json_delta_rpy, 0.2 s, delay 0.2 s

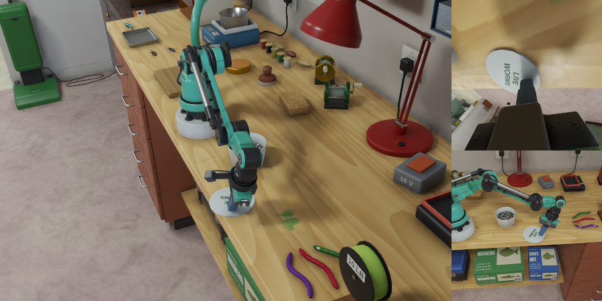R 140 -373 899, -29 29 -91, 27 -89 -36, 0. Camera 303 -1251 1632, -16 82 -55, 99 14 -7

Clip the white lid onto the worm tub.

{"arm": {"position": {"x": 0.1, "y": 0.0, "z": 2.5}, "rotation": {"roll": -0.5, "pitch": 0.0, "yaw": 0.3}}}
